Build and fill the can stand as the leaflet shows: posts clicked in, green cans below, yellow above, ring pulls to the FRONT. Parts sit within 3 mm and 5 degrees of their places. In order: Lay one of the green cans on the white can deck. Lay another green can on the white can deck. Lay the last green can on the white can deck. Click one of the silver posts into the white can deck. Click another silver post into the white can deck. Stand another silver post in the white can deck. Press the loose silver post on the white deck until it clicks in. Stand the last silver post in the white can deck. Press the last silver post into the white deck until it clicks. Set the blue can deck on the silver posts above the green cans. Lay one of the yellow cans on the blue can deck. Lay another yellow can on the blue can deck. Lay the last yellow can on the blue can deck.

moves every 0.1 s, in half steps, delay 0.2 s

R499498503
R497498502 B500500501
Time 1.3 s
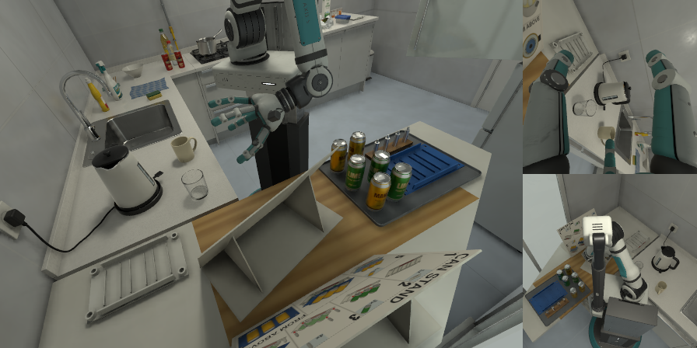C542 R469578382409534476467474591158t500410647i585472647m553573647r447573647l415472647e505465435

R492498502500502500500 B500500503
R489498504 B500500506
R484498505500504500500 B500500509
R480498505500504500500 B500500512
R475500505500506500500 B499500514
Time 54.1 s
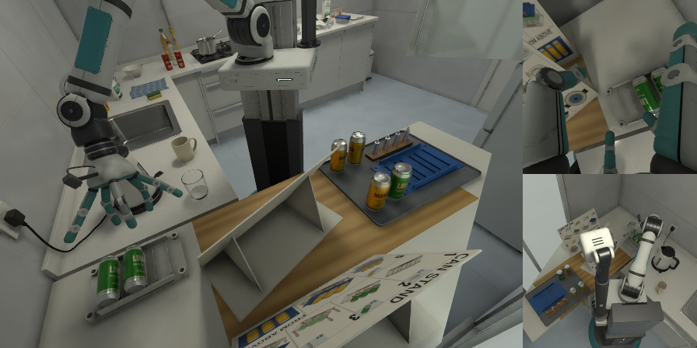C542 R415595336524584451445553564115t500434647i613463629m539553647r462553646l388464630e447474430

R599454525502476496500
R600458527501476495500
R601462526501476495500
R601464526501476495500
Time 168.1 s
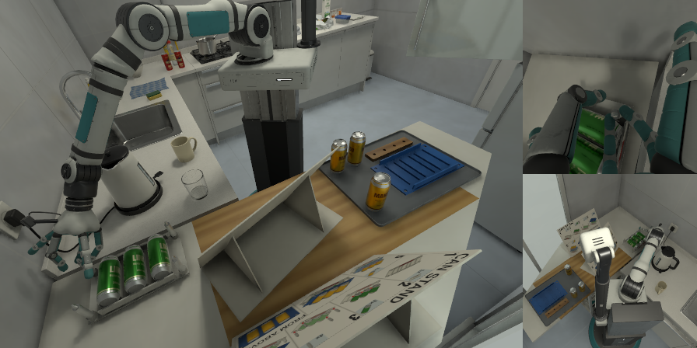C542 R353631326477574437525567570031t500477647i613463629m514519646r486519647l387463629e423517421

R503496501m496503499r503502499
Rm497503499
Rm497503499r503501498
Rt500498500m499503499r502502498
R501496502t500496500m500505500r500504499
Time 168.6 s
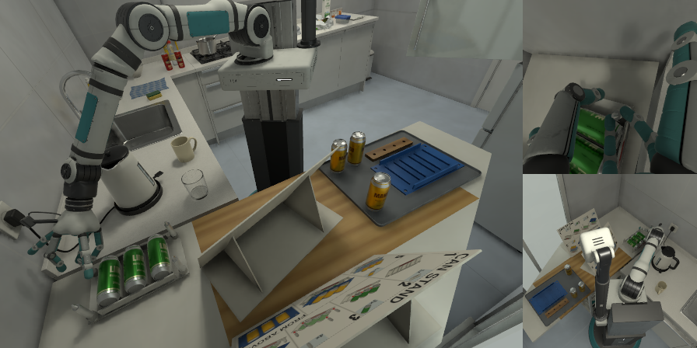C542 R353631326477574437525567570037t500473647i613463629m514522646r485522647l387463629e423517420

Rm501505500r499504499
Rm501504500r499503499
Rt500498500m503503500r498503499
Rt500498500m504501501r497502501
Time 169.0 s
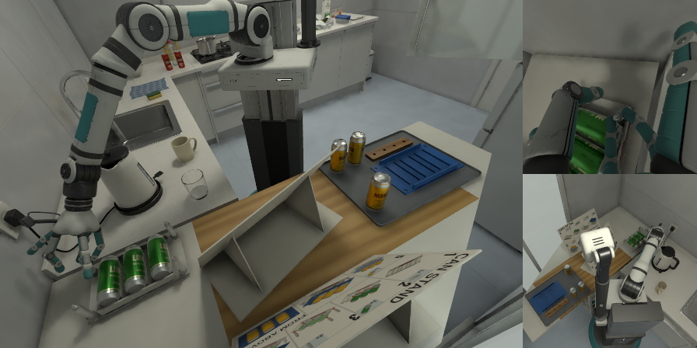C542 R353630326477574437525567570045t500469647i613463629m515527646r484526645l387463629e423517420

Rm504500501r497501502
Rm502499501
Rm501499500
Rr499499500
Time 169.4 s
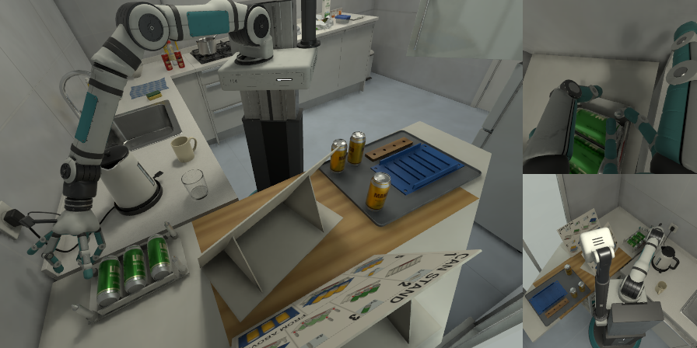C542 R353630326477574437525567570050t500467647i613463629m519527647r481527647l387463629e423517420

hold
R501486502
R501466502
R504452507503500498500
R507450517509500495500
R507458519511498496500
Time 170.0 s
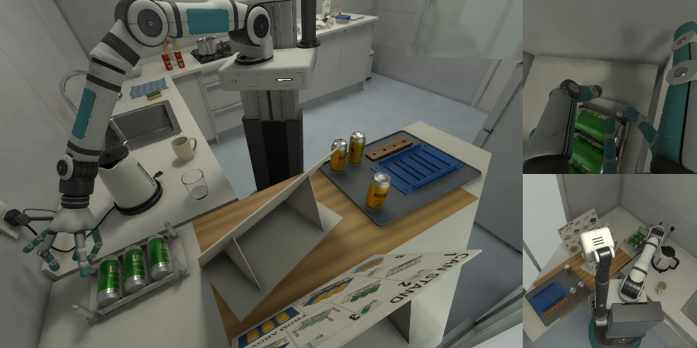C542 R353625326477575438526566570050t500467647i613463629m519527647r480527647l387463629e423513421

R505474516511500496500
R503488510
hold
R502496503
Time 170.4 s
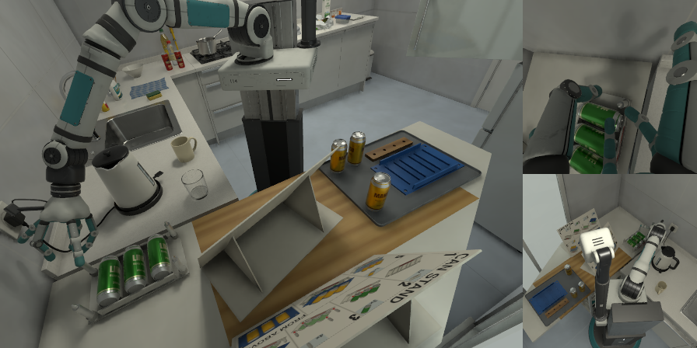C542 R354619329479580443528561575050t500467647i613463629m519527647r480527647l387463629e425507422

hold
hold
Rt500503500i496502504m500499501r501500501l504501503
Rt500517500i477509517m500500504r501500504l523509517
Rt500537496i446521527m496496507r501502507l554522527
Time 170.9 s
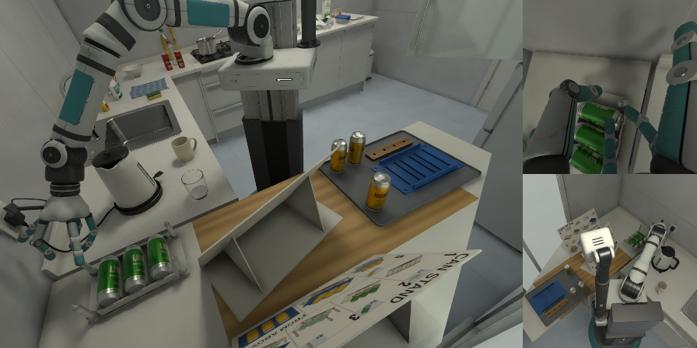C542 R354619329479580443528561575050t500467647i613463629m519527647r480527647l387464629e425507423

Rt500548488i426528523m496496507r506495507l573530523
Rt500540485i433525512m495494504r507494504l567527511
hold
Rt500508494m497496500r504496500
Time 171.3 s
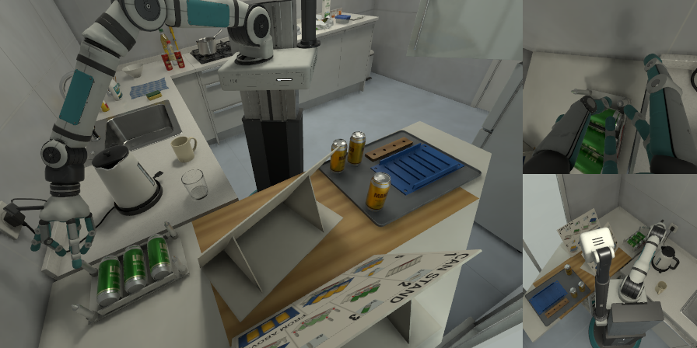C542 R354619329480580443527561575032t500508642i558484656m518525655r482528655l442486657e425507423

Rt500500499i491503498m498497499r502497499l508503498
Rt500493505i489502491m493491490r506491491l508500492
Rt500489508i493499475m496494476r501495476l507498477
Rt500486509i497497460m501501461r496501460l502495461
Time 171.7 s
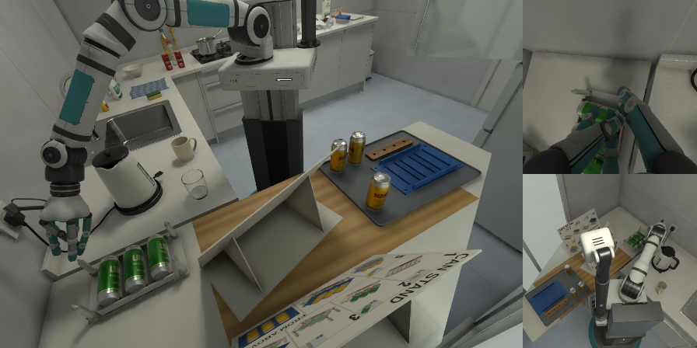C542 R354619329480580443527561575031t500521633i526496655m514520654r488521655l473498655e425507423

Rt500482511i507495462m506508463r495506464l497495461
Rt500482511i510495476r497507477l494496476
Rt500489506i508497491m501504488l494497493
Ri504499497m502503497r498503497l495498498
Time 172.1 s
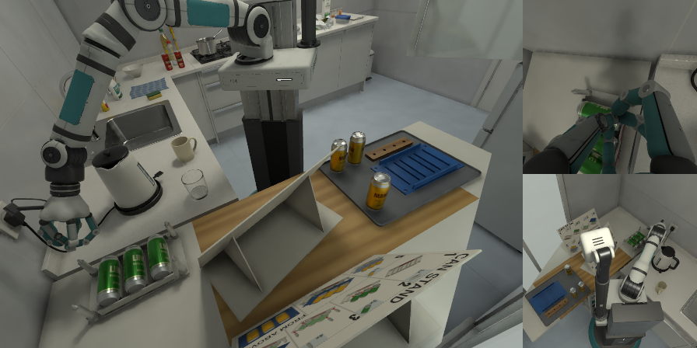C542 R354619329480580443527561575018t500506643i520494614m514517615r486518615l481494614e425507423

Rm501502499r499502496l496498498
R501508502i501500499
R501526502
R502536503
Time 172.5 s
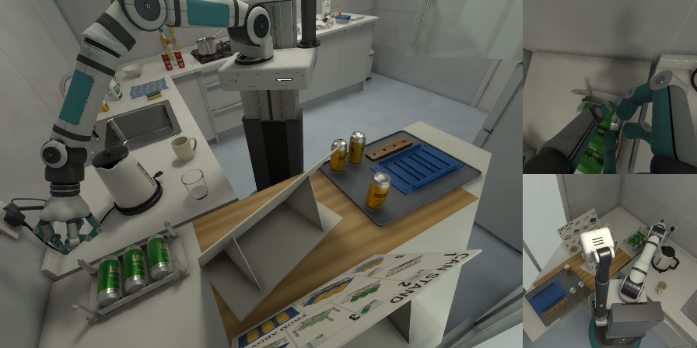C542 R354619329479580443527561575019t500500646i525492608m516521608r484522609l475492609e424508422

R504532502
R501524502500500500500
R501518502
R501514502
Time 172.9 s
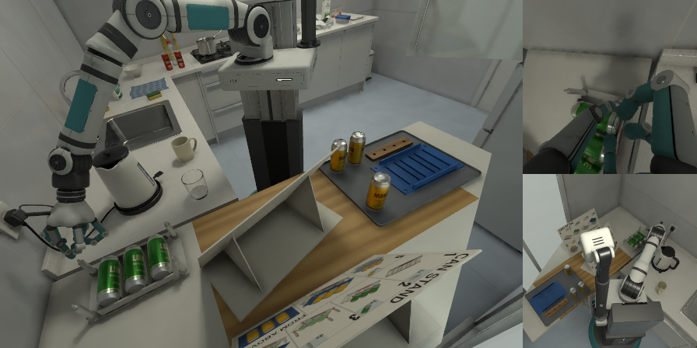C542 R354626329480580443527560575020t500500646i526492608m516522608r484522608l474491608e423513421

R504512502
R504510502
R502510503
R502512503
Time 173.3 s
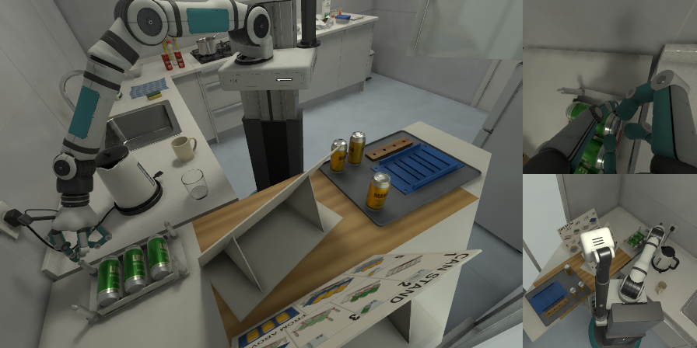C542 R354629329480580443527560575020t500500646i526492608m516522608r484522608l474491608e423515421

Rt500501500
hold
Rt500502499
hold
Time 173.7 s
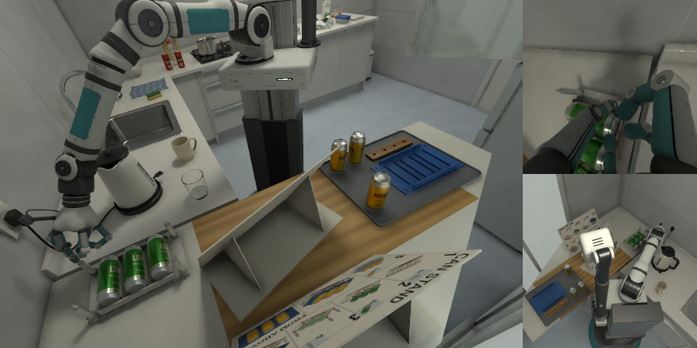C542 R354630329479579443527561574021t500498647i526492608m516522608r484522608l474491608e423515421

Rt500503498
R505514504t500503498
R506518506t500504498
R507522508
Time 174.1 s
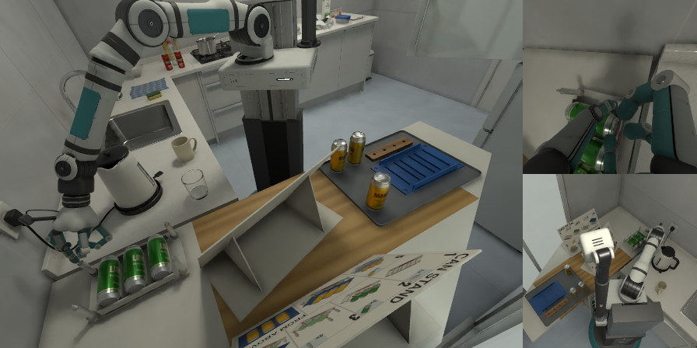C542 R354630329479579443527561574021t500499647i526492608m516522608r484522608l474491608e423516421

R507526508
R506528506t500505498
R506530506t500507497
R506532506
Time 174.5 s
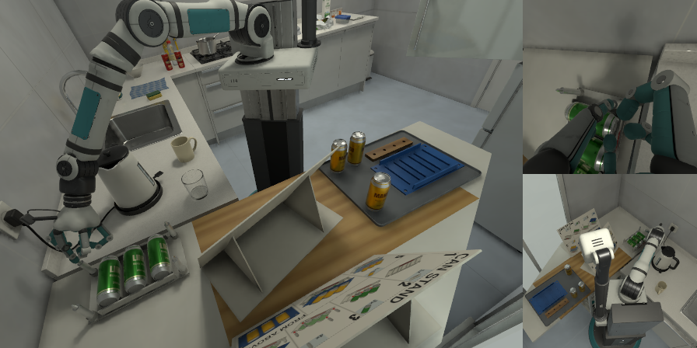C542 R354630330479579442527562574022t500497648i526492608m516522608r484522608l474491608e423516421

Rt500508496
Rt500506497
Rt500507496
Rt500508495
